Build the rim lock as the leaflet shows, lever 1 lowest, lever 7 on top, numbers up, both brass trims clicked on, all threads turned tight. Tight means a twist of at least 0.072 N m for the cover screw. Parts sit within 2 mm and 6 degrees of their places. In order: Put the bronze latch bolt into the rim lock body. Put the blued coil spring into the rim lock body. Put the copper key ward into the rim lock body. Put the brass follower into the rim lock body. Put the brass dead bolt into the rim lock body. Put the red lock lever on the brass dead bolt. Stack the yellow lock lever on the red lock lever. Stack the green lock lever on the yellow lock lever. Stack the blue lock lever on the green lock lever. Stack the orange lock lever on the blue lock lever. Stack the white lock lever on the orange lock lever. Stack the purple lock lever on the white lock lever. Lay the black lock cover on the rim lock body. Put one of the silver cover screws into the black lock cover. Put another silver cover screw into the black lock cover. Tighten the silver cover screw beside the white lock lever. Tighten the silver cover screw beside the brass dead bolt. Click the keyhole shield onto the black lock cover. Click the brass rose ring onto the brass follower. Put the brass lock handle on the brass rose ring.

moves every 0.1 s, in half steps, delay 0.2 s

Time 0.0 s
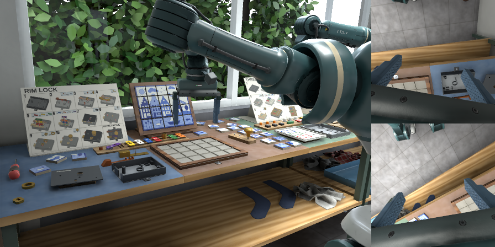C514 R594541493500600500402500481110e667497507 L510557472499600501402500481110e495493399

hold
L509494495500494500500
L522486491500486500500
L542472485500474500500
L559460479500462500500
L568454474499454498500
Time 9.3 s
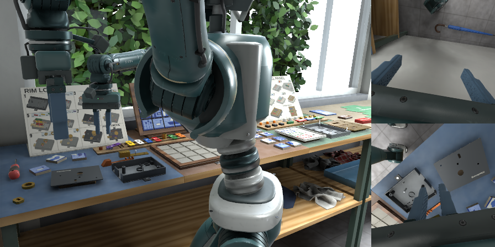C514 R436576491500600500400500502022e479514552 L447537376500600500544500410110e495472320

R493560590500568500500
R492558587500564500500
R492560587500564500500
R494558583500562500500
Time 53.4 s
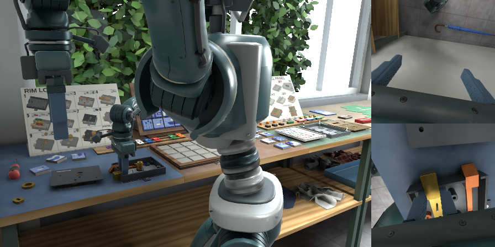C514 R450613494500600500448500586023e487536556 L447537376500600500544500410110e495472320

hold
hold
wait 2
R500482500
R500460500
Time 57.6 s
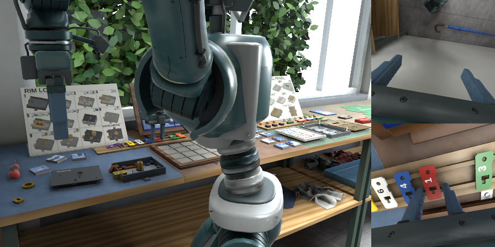C514 R470611593499600501586500552034e535525569 L447537376500600500544500410110e495472320

hold
hold
hold
hold
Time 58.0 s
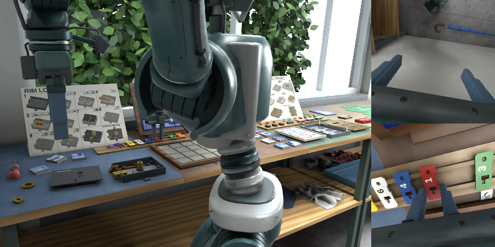C514 R470611593499600501586500552025e535525569 L447537376500600500544500410110e495472320

R498482499500498500500
R499466497500496500500
R500462491500484500500
R497470479500470500500
R497482470500458500500
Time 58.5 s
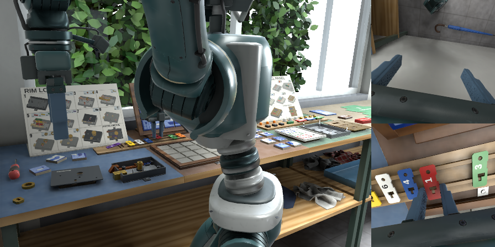C514 R469604591499600501581500559025e537523569 L448537376500600500544500410110e495472320

R497492465501448498500
R496498463501444498500
R495500460498444499500
R496502461498444499500
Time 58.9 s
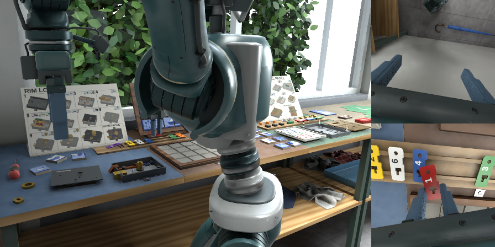C514 R469603584500600501556499583025e538523569 L447537376500600500544500410110e495472320

R496500461500444500500
R494500462500446500500
R496500463498446499500
R496500463498444499500
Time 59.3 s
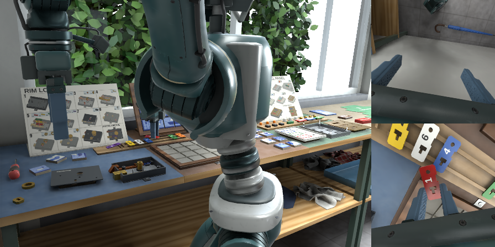C514 R467603576500600501517499599025e538523569 L447537376500600500544500410110e495472320

R495500460500444500500
R495500460500444500500
R496500461500444500500e495496502
R497500463500444500500e492496503
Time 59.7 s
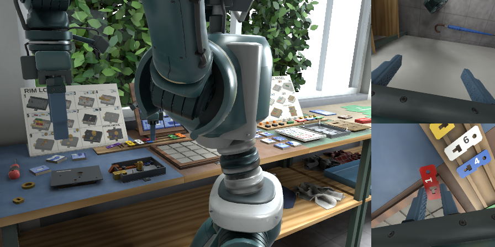C514 R466603567500600500474500597025e538523569 L447537376500600500544500410110e495472320

R496500463500444500500e490500502
R494500462498446499500e489500504
R495500460498444499500
R496500461500444500500
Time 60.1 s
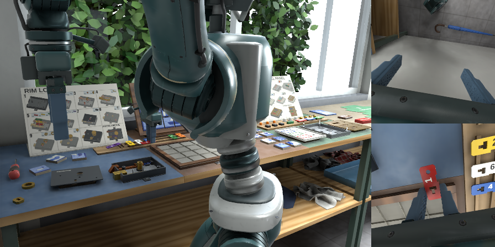C514 R465603559500600500437500578025e536523569 L447537376500600500544500410110e495472320

R498500462500444500500
R496500463500444500500
R496500463500444500500
R494500462500444500500
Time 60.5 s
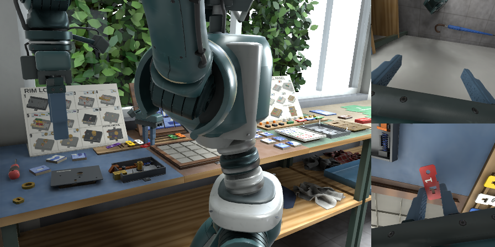C514 R464603550500600500410500544025e533523569 L447537376500600500544500410110e495472320

R495500460500444500500
R496500461500444500500
R496500463498444499500
R496500463498444499500
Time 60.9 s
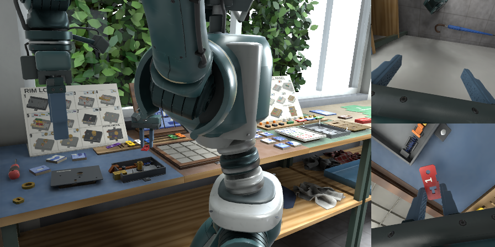C514 R463603541500600500400500497025e529524570 L447537376500600500544500410110e495472320

R495500460500444500500
R496500461500444500500
R496500463500444500500e472498498
R496500463500444500500
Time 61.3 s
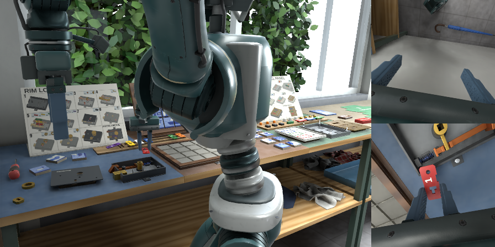C514 R462603532500600499410500456025e524526569 L447537376500600500544500410110e495472320

R494498462500444500500
R496500461500446500500
R496500461500444500500
R496500461500444500500
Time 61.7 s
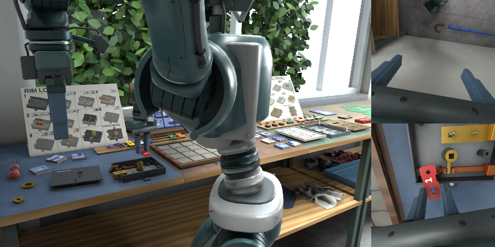C514 R461603525500600500433500426025e518526569 L447537376500600500544500410110e495472320

R496500463500444500500
R496500463500444500500
R496500461500444500500
R496500461500446500500e463498489
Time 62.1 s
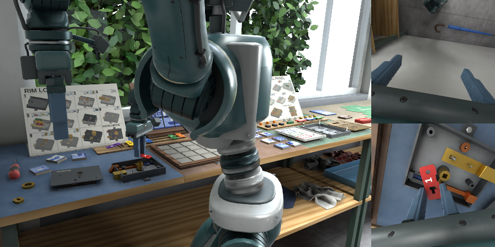C514 R460603515500600500475500403025e511527567 L447537376500600500544500410110e495472320

R494500462500446500500
R494500462500444500500
R496500463500444500500
R495500464500448500500
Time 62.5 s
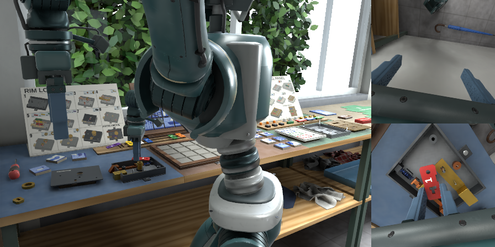C514 R459603507500600500518500402025e503527565 L447537376500600500544500410110e495472320

R496500467500452500500
R498506472500460500500
R499510479500472500500
R500508491500486500500
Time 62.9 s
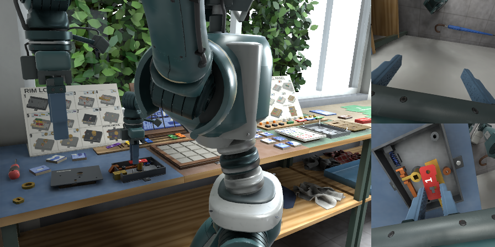C514 R458603501500600500547500412025e496528562 L447537376500600500544500410110e495472320

R499502497
hold
hold
R499506497
R499512497
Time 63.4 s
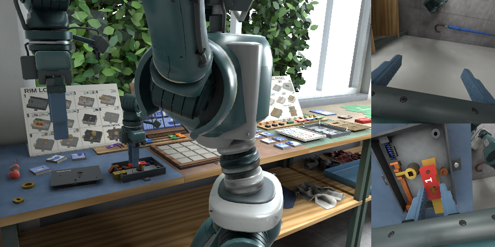C514 R458604499500600500552500415025e495529561 L447537376500600500544500410110e495472320

R501514498
R501514498
R500516500
R500518500
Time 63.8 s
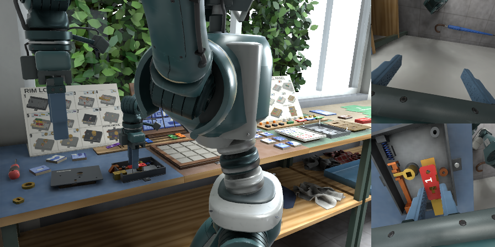C514 R458607499500600500552500415025e494530561 L447537376500600500544500410110e495472320

R500518500
R500518500
R500518500
R500516500
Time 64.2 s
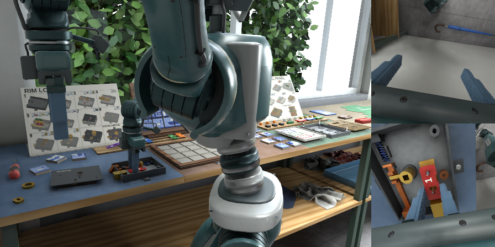C514 R458611499500600500552500415025e494532560 L447537376500600500544500410110e495472320

R500510500
hold
hold
R500502500500502500510
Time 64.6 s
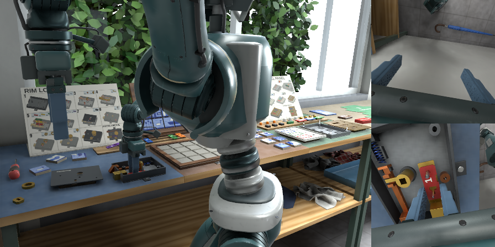C514 R458613499500600500552500415025e494533560 L448537376500600500544500410110e495472320

R500502500500502500505
hold
hold
hold
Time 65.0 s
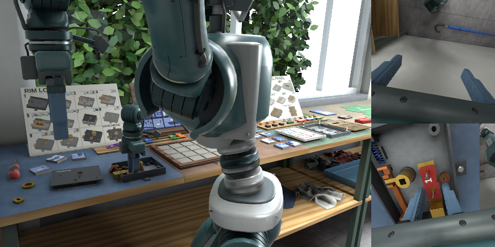C514 R458614499500600500551500414030e494533560 L447537376500600500544500410110e495472320

hold
R500480500
R498460504e502474505
R495452515500508500500
R493456534500520500504
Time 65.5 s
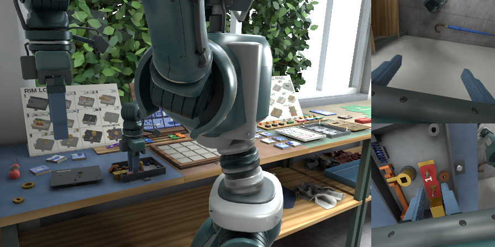C514 R457609499500600500551500414030e494531561 L447537376500600500544500410110e495472320

R485470568500540500500
R480490594500556500500
R477500609500564500500
R476502611500564500500
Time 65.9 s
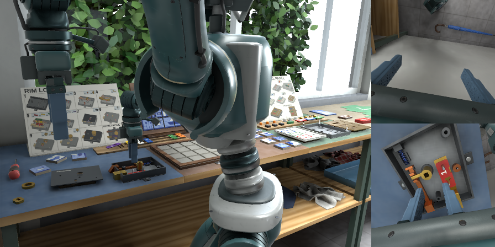C514 R454603516500600500519500402034e504526565 L447537376500600500544500410110e495472320

R475500608500564500500
R475500610500566500500
R476500612500566500500
R476500611500564500500
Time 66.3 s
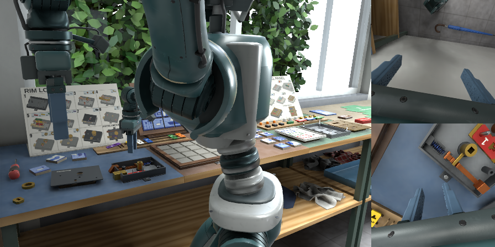C514 R449603537500600500476500403034e514525568 L447537376500600500544500410110e495472320

R475500608500564500500
R475500608502564501500e494496499
R476500602502560501500e486496498
R479504592500554500500e478500496
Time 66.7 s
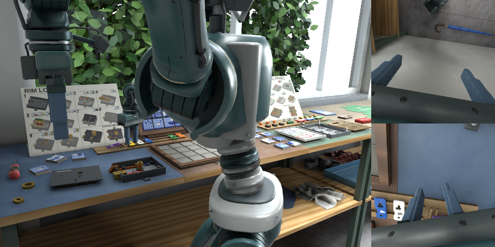C514 R444603564500600500429500430034e516525568 L447537376500600500544500410110e495472320

R487516560500536500500
R493524530502516501500
R498518510502506501500
hold
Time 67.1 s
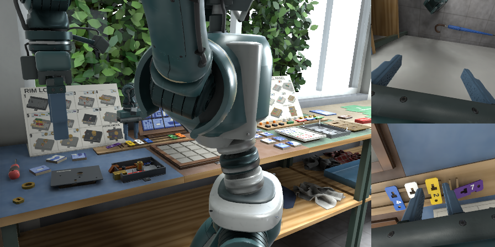C514 R442607576500600499414500448034e512526568 L447537376500600500544500410110e495472320

hold
hold
R500508500501498498500
R498518499
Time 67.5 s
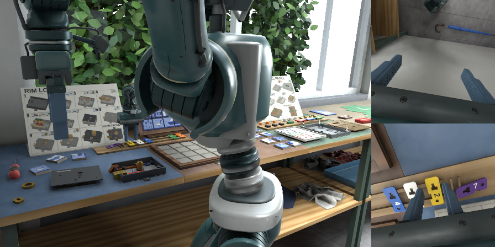C514 R442607576500600500414500449034e512526568 L447537376500600500544500410110e495472320

R498520499
R500516500500498500500
hold
R500502500
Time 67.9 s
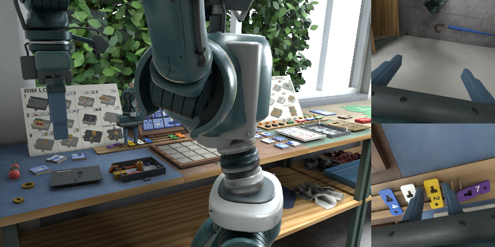C514 R441611576501600500415501447034e510528567 L447537376500600500544500410110e495472320

R500500500500500500466
hold
hold
hold
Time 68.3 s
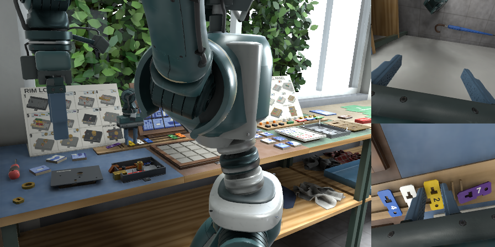C514 R441611576501600500415500447026e510528567 L447537376500600500544500410110e495472320

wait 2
R500484500
R501468498500502500500
R502460486500510500500
R507464470500518500500
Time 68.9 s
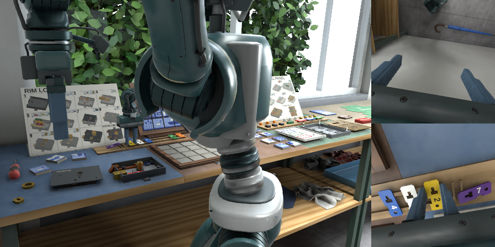C514 R441609575500600500415500447025e511526567 L447537376500600500544500410110e495472320

R512480446500532500500
R518494424500546500500
R520500412500552500500
R520500410500554500500
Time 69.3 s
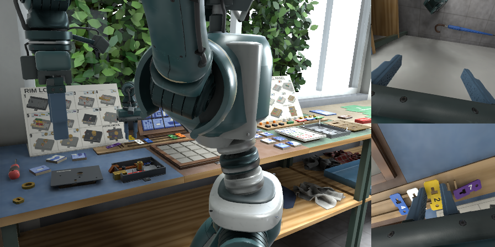C514 R444603564500600500405500469025e515525568 L447537376500600500544500410110e495472320

R521500408500556500500
R521500408498556499500
R520500410497554501500
R521500408499556502500e482502496
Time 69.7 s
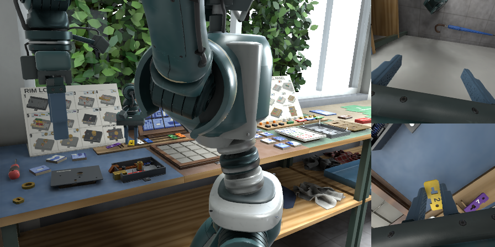C514 R448602544501600500400501509025e516525568 L447537376500600500544500410110e495472320

R521500408500556500500e472502493
R519500407500556500500e465508490
R520502410500556500500e463512489
R520502410500556500500e456514486
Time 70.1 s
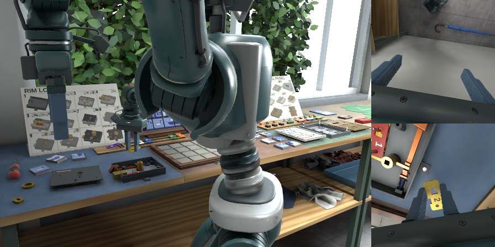C514 R452602524500600500412500548025e510526567 L447537376500600500544500410110e495472320

R520500410500554500500e452514484
R520500416499552502500
R514506438500540500500
R508510460498526499500
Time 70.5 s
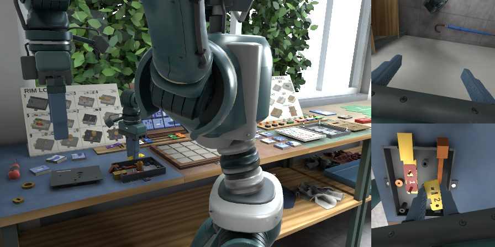C514 R457603505500600500438499579025e500530564 L447537376500600500544500410110e495472320

R505508480
hold
hold
hold
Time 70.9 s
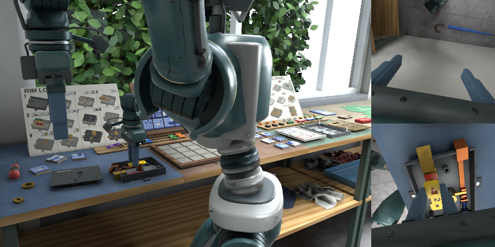C514 R458604499500600500448500585025e496532562 L447537376500600500544500410110e495472320

R498506499500502500500
R498514499
R499518497500502500500
R500518500
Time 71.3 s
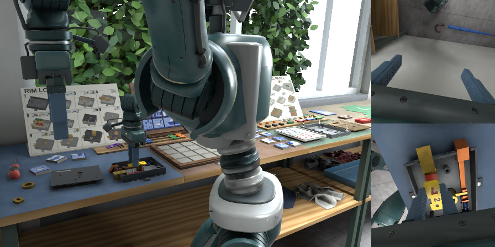C514 R458606499500600500448500586025e496533561 L447537376500600500544500410110e495472320

R500520500
R500522500
R500522500
R500520500
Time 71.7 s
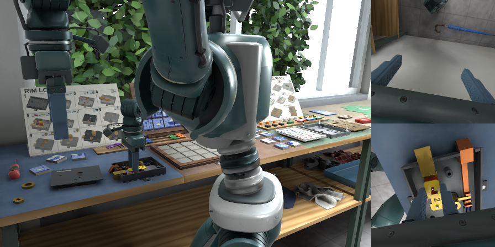C514 R458611499500600500449500586025e496535561 L447537376500600500544500410110e495472320

hold
hold
hold
R500502500500500500510
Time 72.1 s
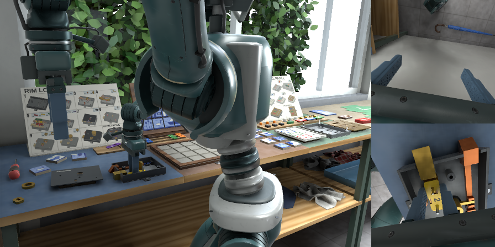C514 R458612499500600500449500586025e496536560 L447537376500600500544500410110e495472320

R500502500500500500505
hold
hold
hold
hold
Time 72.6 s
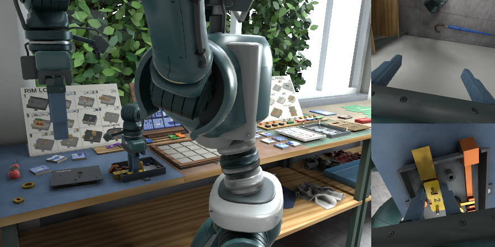C514 R458613499500600500449500586030e496536560 L447537376500600500544500410110e495472320

R500478500
R500458504500502500500
R505454522500510500500
R514462546500518500508
R521478576500532500500
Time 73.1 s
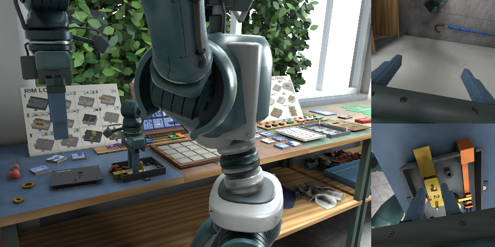C514 R458607500500600500450500587030e498533562 L447537376500600500544500410110e495472320

R527492601500542500500e597470533
R531500612500546500500
R532500615500548500500
R532500615501548498500
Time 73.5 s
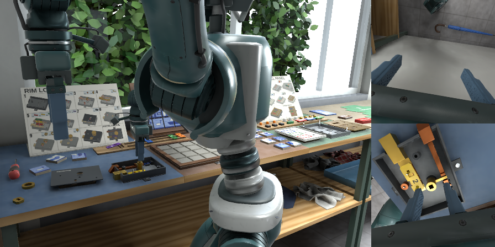C514 R464603521500600499479500598038e519527569 L447537376500600500544500410110e495472320

R531500617501550498500
R532500615500548500500
R532500615502548501500
R533500613502548501500
